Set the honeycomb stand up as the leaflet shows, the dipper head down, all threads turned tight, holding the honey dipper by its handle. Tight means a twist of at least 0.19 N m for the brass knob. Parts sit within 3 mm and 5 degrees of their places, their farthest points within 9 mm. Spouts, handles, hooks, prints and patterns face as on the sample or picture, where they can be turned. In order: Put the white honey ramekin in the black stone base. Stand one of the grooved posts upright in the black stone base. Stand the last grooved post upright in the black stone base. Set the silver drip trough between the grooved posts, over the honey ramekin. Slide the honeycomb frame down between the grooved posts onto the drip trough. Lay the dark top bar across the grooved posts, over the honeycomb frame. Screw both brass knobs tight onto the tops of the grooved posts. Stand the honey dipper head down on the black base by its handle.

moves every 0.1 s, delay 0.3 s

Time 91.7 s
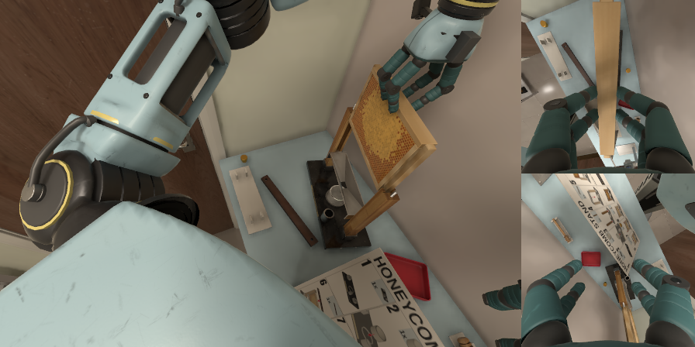C557 R567559247500600500403500525068t518458631i519542631m481542631r481457631e614534196 L565566333499600499600501504018t519516630i519481631m481481631r481516630e490525331

L498541499
L498540499
L498539499
L498533499
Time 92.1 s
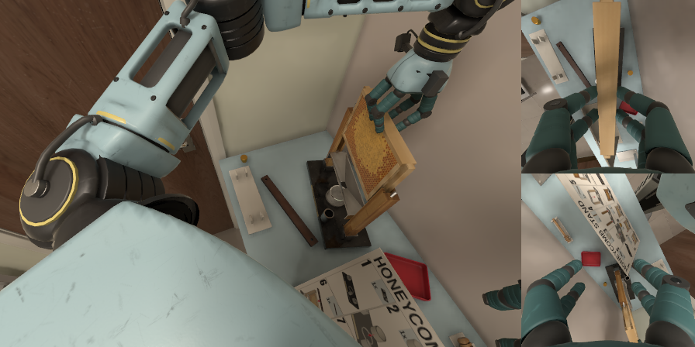C557 R567559247500600500403500525068t518458631i519542631m481542631r481457631e614534196 L565578333499600499600502504019t519516630i519481631m481481631r481516630e489529334

L498525499e502510502
L498517499e502507501
L498512499e502504500
Le501503500
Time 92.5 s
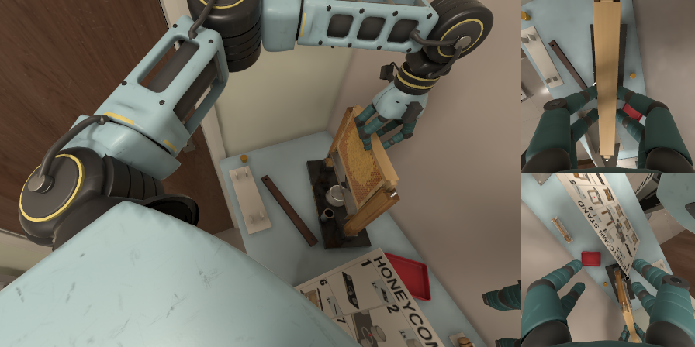C557 R567559247500600500403500525068t518458631i519542631m481542631r481457631e614534196 L565591333499600499600501504019t519516630i519481631m481481631r481516630e488535336

hold
L498500500
hold
hold
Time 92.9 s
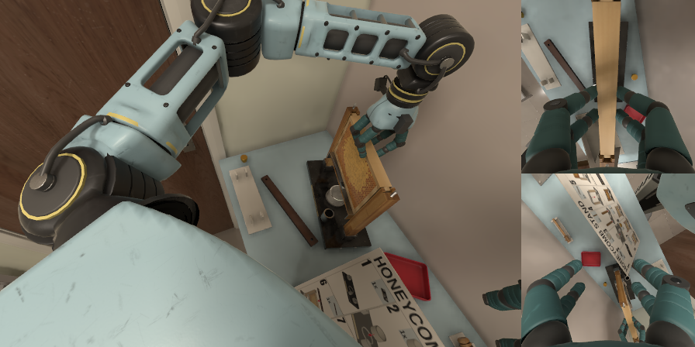C557 R567559247500600500403500525068t518458631i519542631m481542631r481457631e614534196 L565596333499600499600501504018t519516630i519481631m481481631r481516630e489536336

L498501500t500484494i500526488m500525489r500477489
L498500500t500501500i500501500m500500501r500500501
Lt500502500i500498500m500498500r500502500
Lt500504500i500496500m500496500r500504500
Lt500509500i500492499m500492499r500509499
Lt500510501i500492500m500492500r500510500
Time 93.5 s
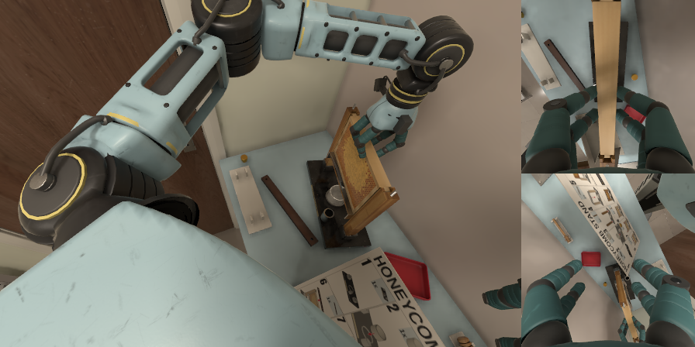C557 R567560248500600500403500525068t518458631i519542631m481542631r481457631e614534197 L565596333499600499600501504022t519517630i519480631m481480632r481518631e489537337

Lt500507501i500495500m500495500r500507500
Li500499500
hold
hold
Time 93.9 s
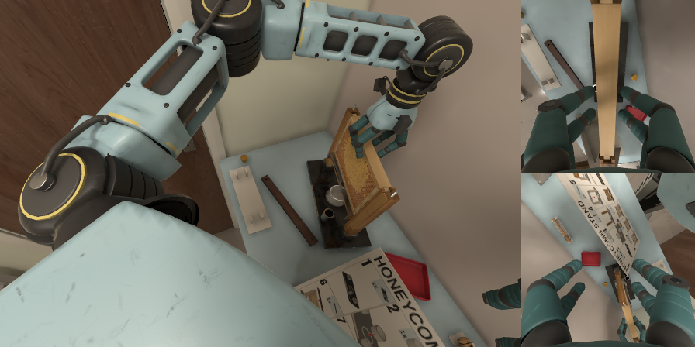C557 R567560248500600500403500525068t518458631i519542631m481542631r481457631e614534196 L565597333499600499600501504038t519527631i519472631m481472631r481526631e489537336

L499499500
hold
L499499500
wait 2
L499490500t500501500i500499500r500501500
L497481500500499500500
L487472500500495500500
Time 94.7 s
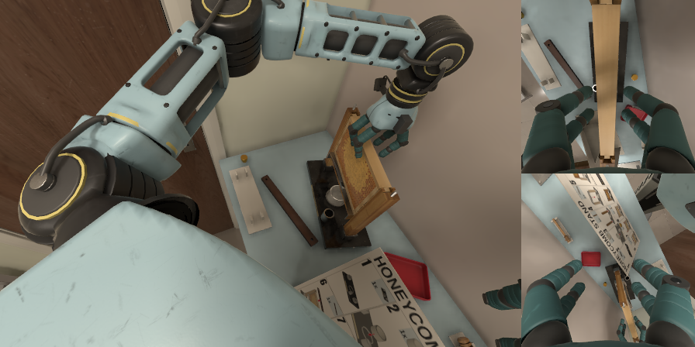C557 R567559248500600500403500525068t518458631i519542631m481542631r481457631e614534196 L565596333499600499600501504040t519528631i519472631m481472631r481528631e489537336

L474471500501491500500
L458484501501486500500
L445504503500483500500
L442527504499483499500e446506517
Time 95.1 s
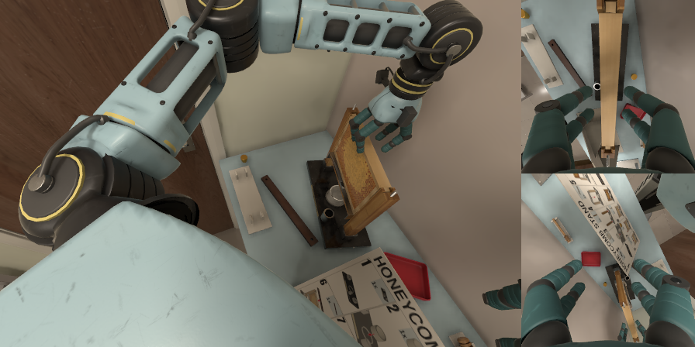C557 R567560248500600500403500525068t518458631i519542631m481542631r481457631e614534196 L563591333499600499600501506042t519529631i519471631m481472631r481529631e488535336

L445544504498483499500
L451556503498485500500
L456562503498486500500
L459564502499488500500
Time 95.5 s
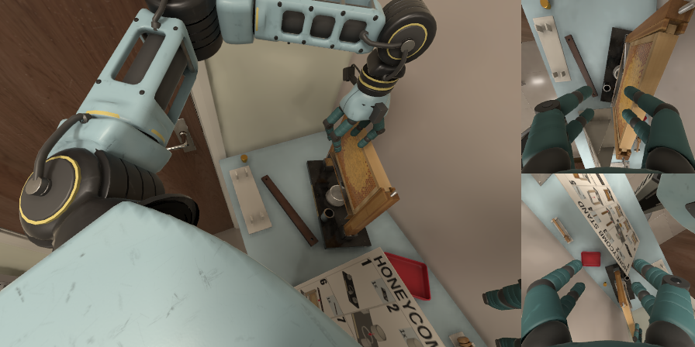C557 R567560248500600500403500525068t518458631i519542631m481542631r481457631e615534196 L546595335500600499597500526042t519529631i519471631m481472631r481529631e470534342

L460565501499489500500
L460565500500490500500
L461565499501490500500e477523501
L464565499501491500500e484523500
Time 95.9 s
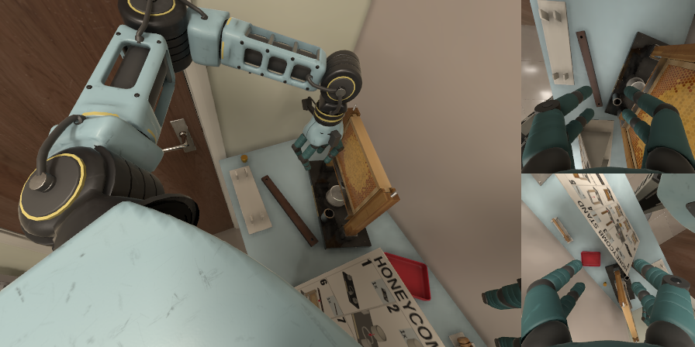C557 R567560248500600500403500525068t518458631i519542631m481542631r481457631e614534196 L533615336501600498592500540042t519529631i519471631m481472631r481529631e458542345

L468565498501492500500e490522500
L475561498501494501500
L482554498502495501500
L489541499
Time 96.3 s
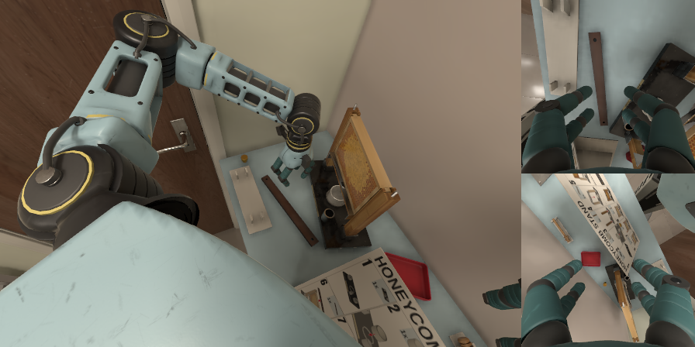C557 R567559248500600500403500525068t518458631i519542631m481542631r481457631e615534196 L521636336501600499587500549042t519529631i519471631m481472631r481529631e452549345

L494529499501498500500
L498516499
hold
L499502499
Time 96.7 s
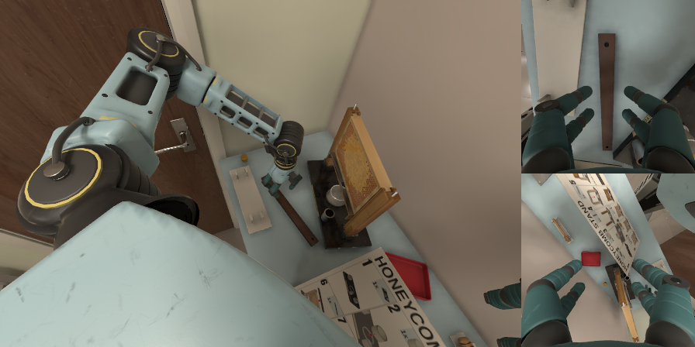C557 R567559248500600500403500525068t518458631i519542631m481542631r481457631e615534196 L517651336500600500585500553042t519529631i519471631m481472631r481529631e452555345

hold
hold
L503504494
L507508488
L511513480
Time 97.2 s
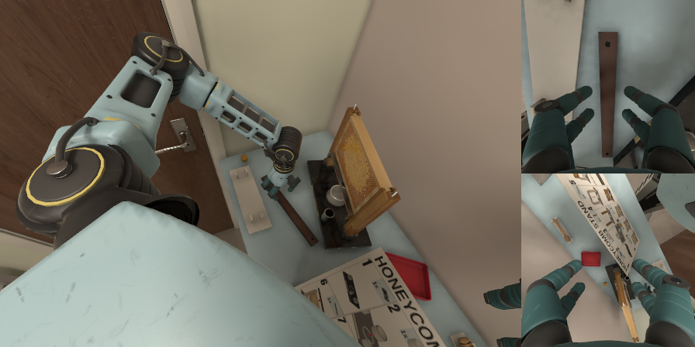C557 R567559248500600500403500525068t518458631i519542631m481542631r481457631e615534196 L517653336500600500585500553042t519529631i519471631m481472631r481529631e453556345

L513516476
L514518475
L513518477
L509516483
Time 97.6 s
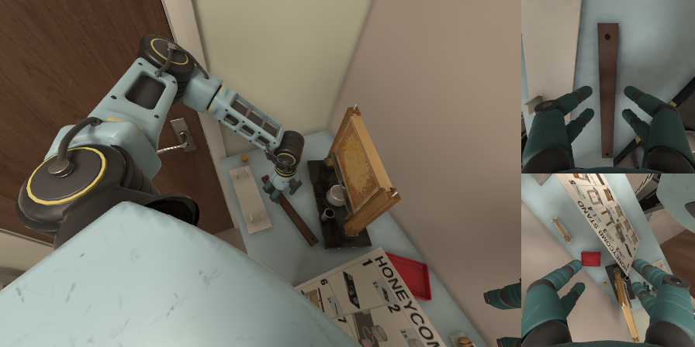C557 R567559248500600500403500525068t518458631i519542631m481542631r481457631e615534196 L519656332500600500585500553042t519529631i519471631m481472631r481529631e458558345

L505514490
L502509496
hold
hold
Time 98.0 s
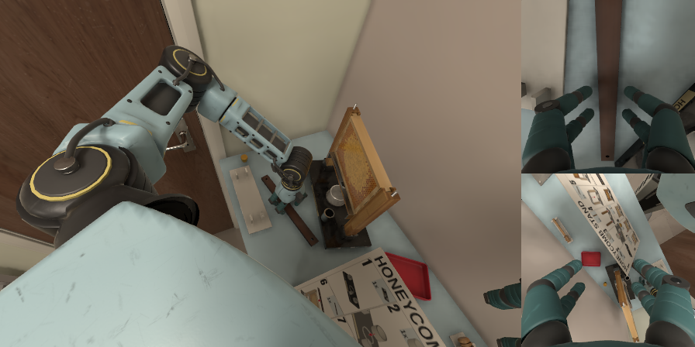C557 R567559248500600500403500525068t518458631i519542631m481542631r481457631e614534196 L522661326500600500585500553042t519529631i519471631m481472631r481529631e463562345

hold
Lm500499500
hold
Lt500495500i500505500m500505500r500496500
hold
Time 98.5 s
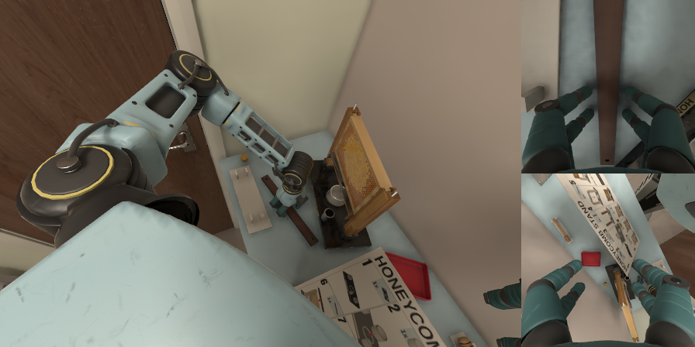C557 R567559248500600500403500525068t518458631i519542631m481542631r481457631e615534196 L523663326500600500585500553042t519529631i519471631m481471631r481529631e464563344

Lt500495500r500496500
Lt500495500i500505500m500505500r500496500
Lt500495500i500505500m500505500r500496500
Lt500495500m500505500r500496500
Lt500495500i500505500m500505500r500496500
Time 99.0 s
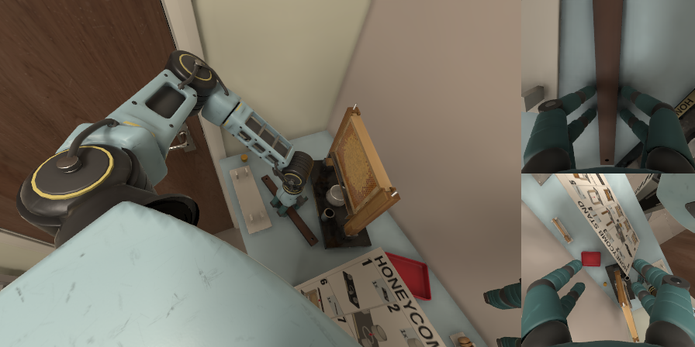C557 R567559248500600500403500525068t518458631i519542631m481542631r481457631e615534197 L523663326500600500585500553033t519525631i519476631m481475631r481525631e464563345

Lt500497500i500502500m500505500r500496500
Lt500499500i500501500m500501500r500500501
Lt500490496i500515495m500515495r500487496
Lt500480492i500528487m500528487r500473488
Lt500474487i500537479m500537479r500464479
Lr500465480
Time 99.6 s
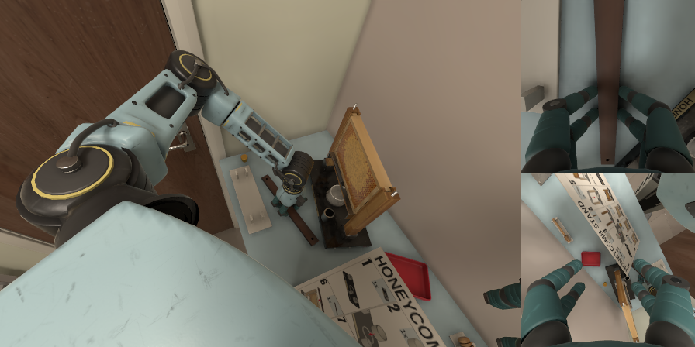C557 R567559248500600500403500525068t518458631i519542631m481542631r481457631e615534197 L523663326500600500585500553025t519521632i519479631m481480631r481521631e464563345

Lt500476489r500466481
Lt500477489
hold
hold
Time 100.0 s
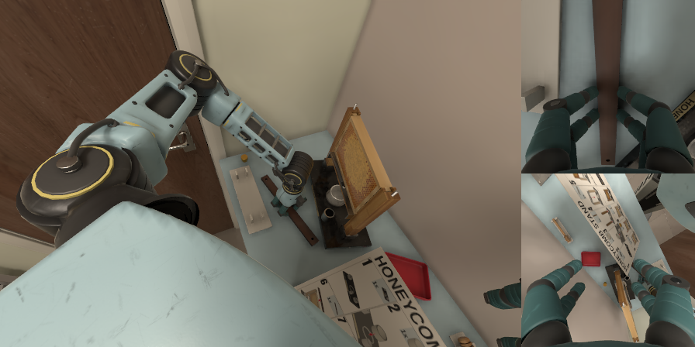C557 R567559248500600500403500525068t518458631i519542631m481542631r481457631e615534197 L523663325500600500585500553021t519518630i519481631m481481631r481518630e464563345

L499492500
L499482500
L502464502501502500500e494479503
L504450504501504500500e492473503
L509439507500507500500e491468503
L513435510500508500500e493469501
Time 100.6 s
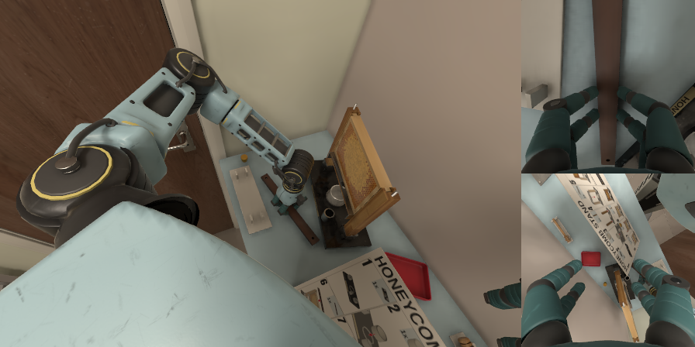C557 R567559248500600500403500525068t518458631i519542631m481542631r481457631e614534196 L523660325500600500585500553021t519518630i519481631m481481631r481519630e463562344

L517433513500510500500e497470500
L520434516500510501500
L522434517500510501500
L523435518500510500500
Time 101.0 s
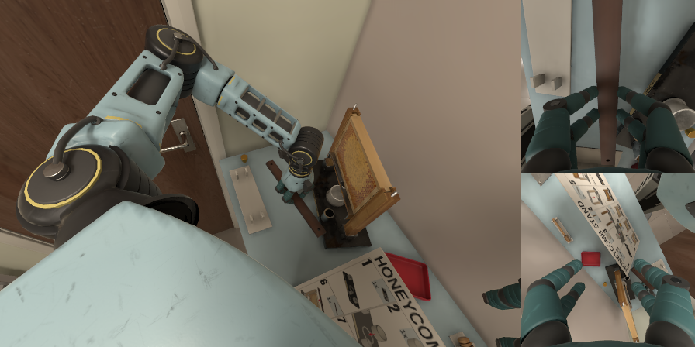C557 R567559248500600500403500525068t518458631i519542631m481542631r481457631e615534196 L527639329501600501589499546021t519518630i519481631m481481631r481519630e460551346

L523435518500511500500
L523435518500511500500
L523435519500511500500
L523436519500510500500
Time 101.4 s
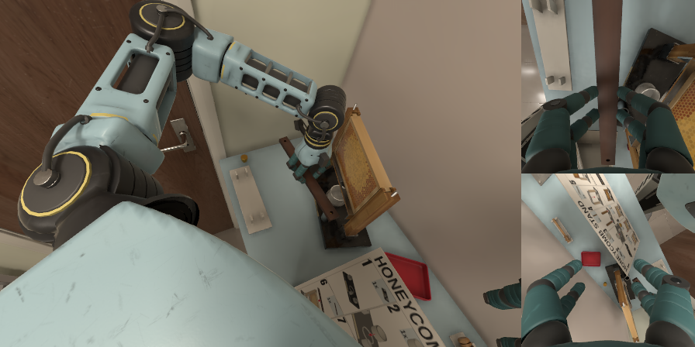C557 R567559248500600500403500525068t518458631i519542631m481542631r481457631e614534196 L534618335500600501594500535021t519518630i519481631m481481631r481518630e461543345

L523436519500510500500e520477493
L523436518500510500500e522478492
L523439518500510500500e525478490
L522446517500511500500
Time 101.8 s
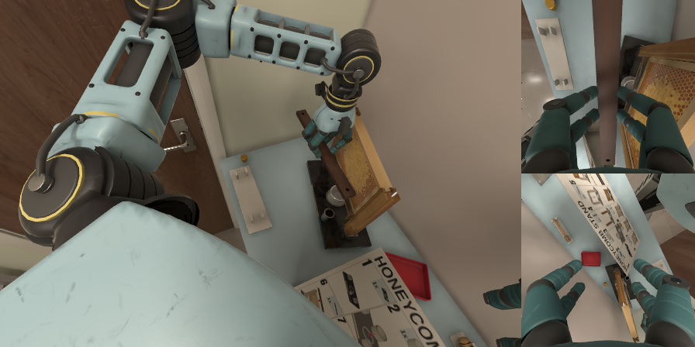C557 R567559248500600500403500525068t518458631i519542631m481542631r481457631e615534196 L541600340500600500597500525021t519518630i519481631m481481631r481518630e464538344

L520462515500511500500
L517480513500511500500
L511496509500508500500
L506506505501505499500
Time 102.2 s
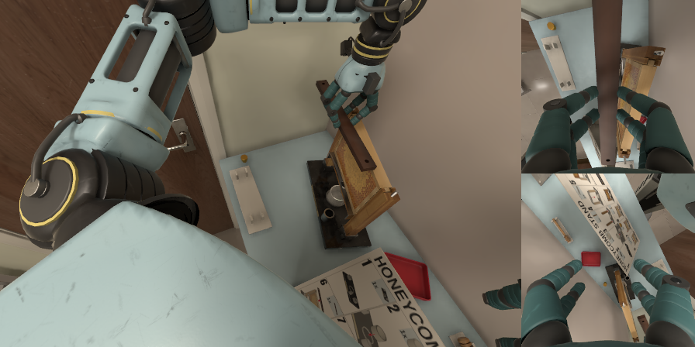C557 R567559248500600500403500525068t518458631i519542631m481542631r481457631e614534196 L549581347500600500599500512021t519518630i519481631m481481631r481518630e473530340

L501507502
hold
hold
L499500499500500500500
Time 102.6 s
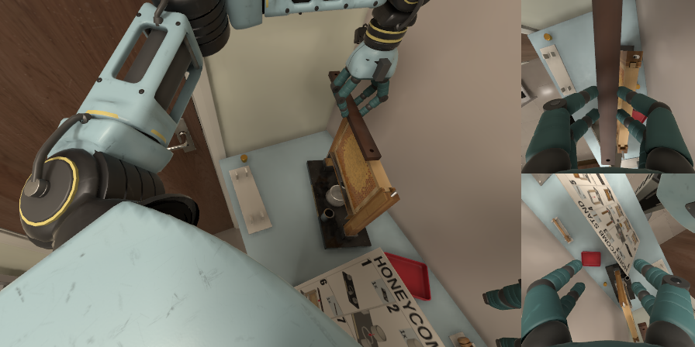C557 R567559247500600500403500525068t518458631i519542631m481542631r481457631e614534196 L553580349500600500600500505021t519518630i519481631m481481631r481518630e476531339

Lt500478490i500536479m500536479
hold
L500500498
L503500493
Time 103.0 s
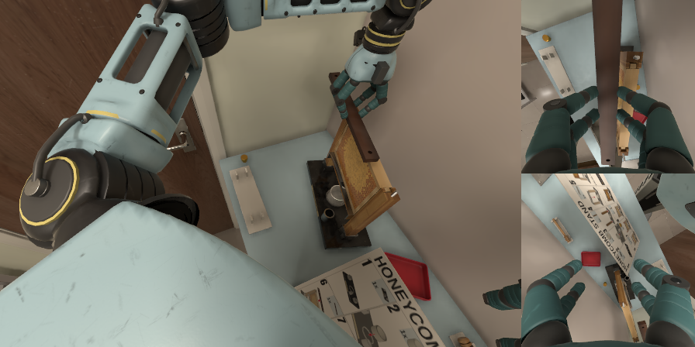C557 R567559247500600500403500525068t518458631i519542631m481542631r481457631e614534196 L553581350500600500600500505021t519518630i519481631m481481631r481518630e476531340

L508500486499500500500
L516500476
L522500469498501500500
L525501464498501500500
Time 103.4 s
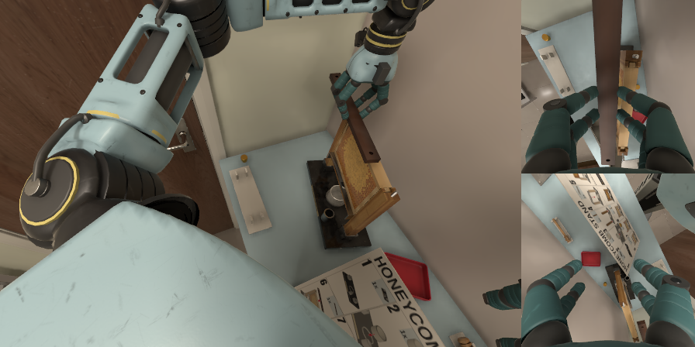C557 R567559247500600500403500525068t518458631i519542631m481542631r481457631e614534196 L553581349500600500600500505021t519518630i519481631m481481631r481519630e477531339

L524501465497501500500
L519502472
L512504480
L506506489
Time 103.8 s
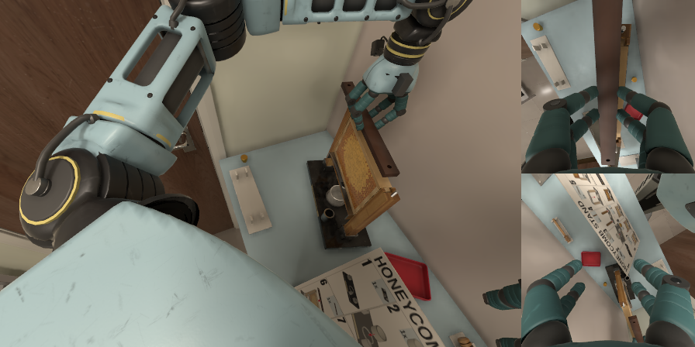C557 R567559248500600500403500525068t518458631i519542631m481542631r481457631e614534196 L560582339500600498600500504021t519518630i519481631m481481631r481519630e483531337

L501508495
hold
hold
hold
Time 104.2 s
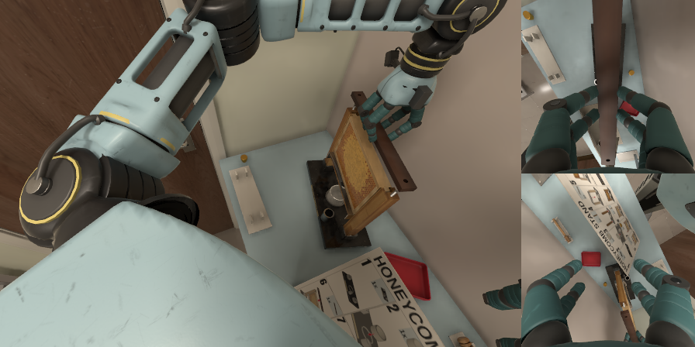C557 R567559248500600500403500525068t518458631i519542631m481542631r481457631e614534196 L565583333500600497600501504021t519518630i519481631m481481631r481519630e488532335

L499500499
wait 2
L498500500
L498501500
L498503500
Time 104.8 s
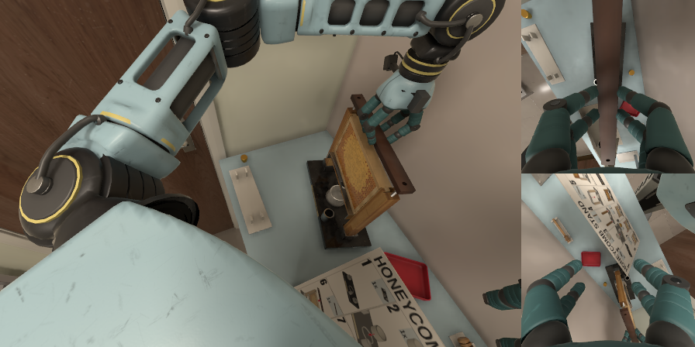C557 R567559248500600500403500525068t518458631i519542631m481542631r481457631e614534196 L565584333500600497600500504021t519518630i519481631m481481631r481519630e488532335

L498504499
L499504499
L499504499
L499503499
L498502498
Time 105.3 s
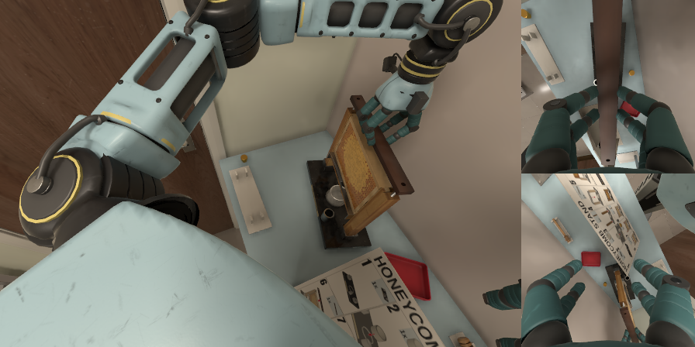C557 R567559248500600500403500525068t518458631i519542631m481542631r481457631e614534196 L565586333500600496600500504021t519518630i519481631m481481631r481519630e488533336

L498501498
L498501498501500499500
L499502498502500500500
L499504499502500500500
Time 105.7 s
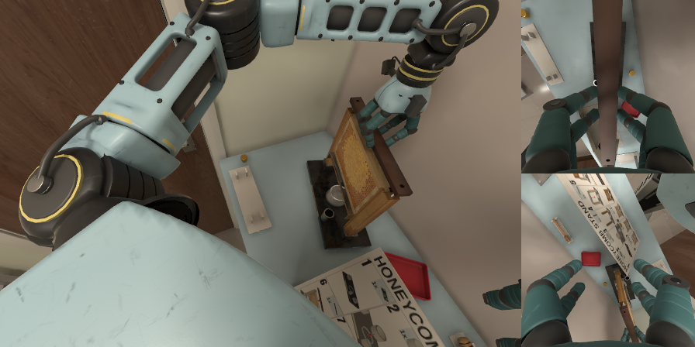C557 R567559248500600500403500525068t518458631i519542631m481542631r481457631e614534196 L565587333500600497600500504021t519518630i519481631m481481631r481519630e488533336

L499507499502500500500
L498509499
L498510500
L498510500
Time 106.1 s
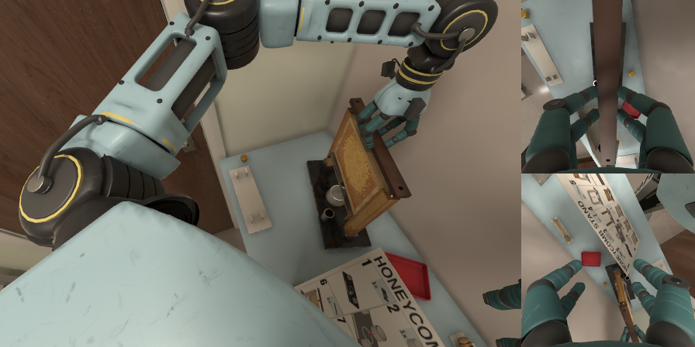C557 R567559248500600500403500525068t518458631i519542631m481542631r481457631e614534196 L565588333500600498600500504021t519518630i519481631m481481631r481519630e488533336

L498507500t500479491i500537478r500466480
hold
L499501499
hold
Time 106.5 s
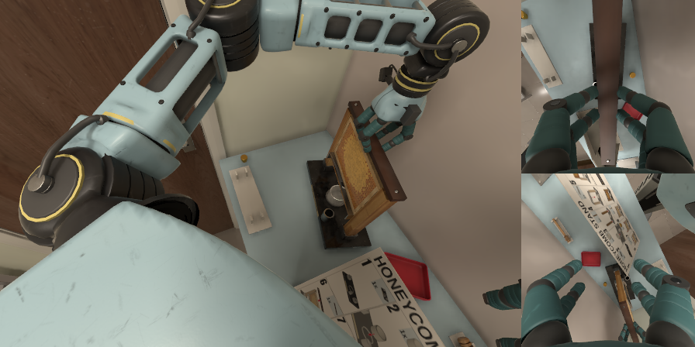C557 R567559248500600500403500525068t518458631i519542631m481542631r481457631e614534196 L565591333500600499600500504021t519518630i519481631m481481631r481519630e488534336

hold
Lt500489496i500520491m500520491r500481492
L499499500t500499500i500499500m500500501r500499500
Lt500502500i500498500m500498500r500502500
Lt500504500i500496500m500496500r500504500
Lt500508500i500493500m500492499r500508500
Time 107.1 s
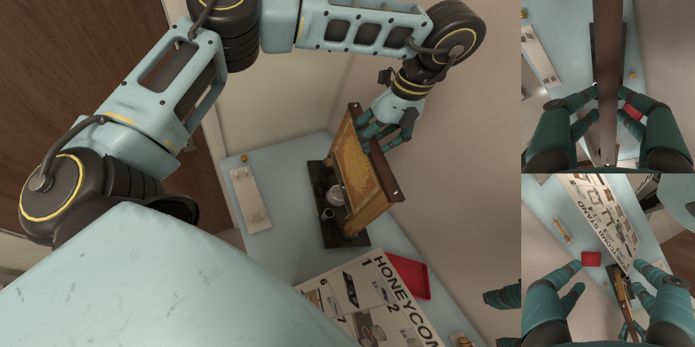C557 R567559248500600500403500525068t518458631i519542631m481542631r481457631e614534196 L565592333500600499600500504023t519519630i519480631m481481631r481519630e488535336

Lt500509500i500492500m500492499r500509500
L498499499t500506500i500495500m500494500r500506500
hold
R499501500t500506500i500495500m500494500r500505500 L498498499
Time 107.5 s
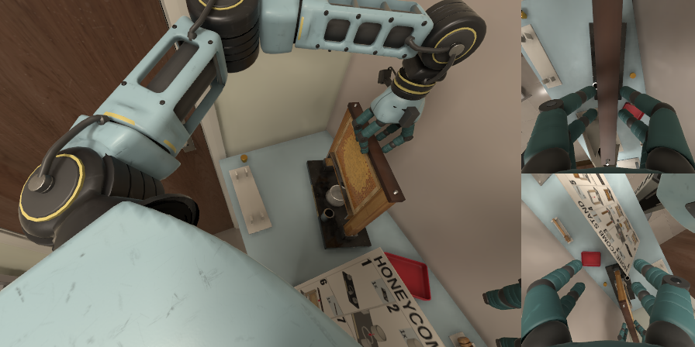C557 R567559248500600500403500525068t518458631i519542631m481542631r481457631e614534196 L565592333500600499600500504037t519527631i519473631m481473631r481526631e488535336

R501506505t500512500i500489500m500488500r500511500 L498491499
R504513511t500512500i500489500m500488500r500511500 L498483500500499500500
R508520519501499500500t500512500i500488500m500488500r500512500 L497477500500493500500
R512526525502498499500t500512500i500488500m500488500r500512500 L495476501500486500500
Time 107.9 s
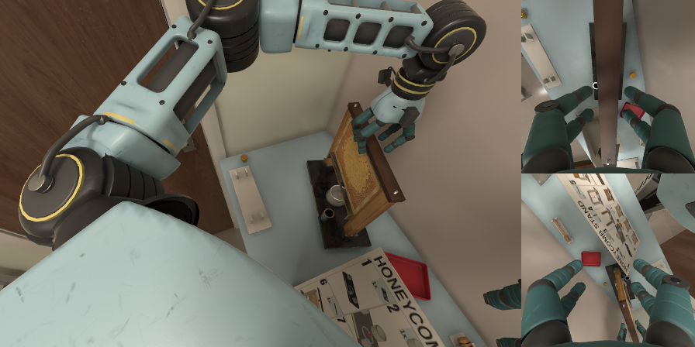C557 R567560248500600500403500525059t518463631i519538632m481538631r481461631e614534196 L565591333500600499600500504042t519529631i519471631m481471631r481529631e488534336

R515530529503497499500t500504500i500492500m500492500 L493479502499480500500e494487498
R516532530503497499500t500506499i500490498m500490498r500510498 L489483503499476500500
R517532530504496499500t500503500i500495500m500496500r500505500 L487487504499475500500
R518532529504496499500t500507498i500489497m500490497r500511497 L484491505499475500500
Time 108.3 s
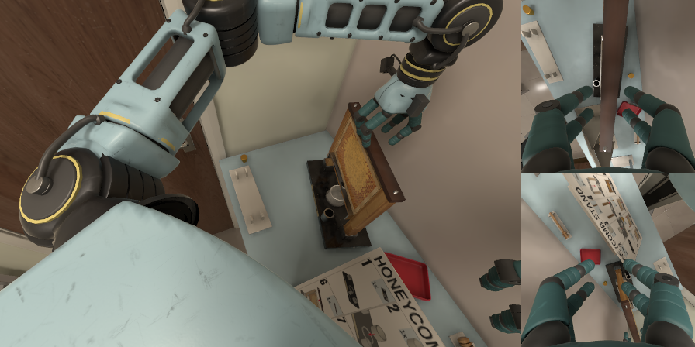C557 R571567255500600501403500523032t518477631i519525632m481524631r481475632e615538199 L564584333500600499599500516042t519529631i519471631m481471631r481529631e487531336

R518533528505495498500t500501500i500499500m500500501r500501500 L483493506499475499500
R518534527506494498500t500506498i500489497m500490497r500510497 L482496505499475499500
R516536527507493498500t500498501i500503501m500503501r500497501 L481497505499474500500
R515537527507492498500i500504501r500496501 L480499505499474500500
